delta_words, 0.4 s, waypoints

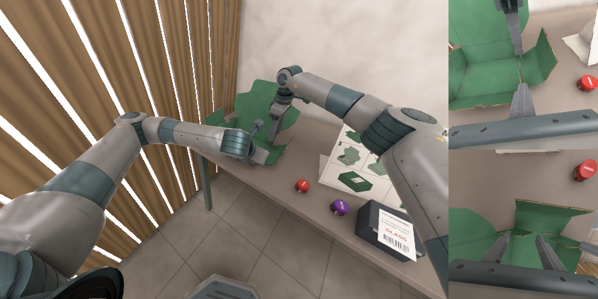R 238 430 581, 2 100 2, -60 3 -80, 64. L 140 441 451, 42 71 56, 80 0 -60, 0. Base. Head 13 42. Camera 529, 0 67 74, 100 0 0

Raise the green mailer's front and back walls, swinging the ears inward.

R left 24 down 12 near 29 tipnear 1 tipleft 1 close 1 L right 22 up 1 away 32 tipaway 0 B500500500 E503497
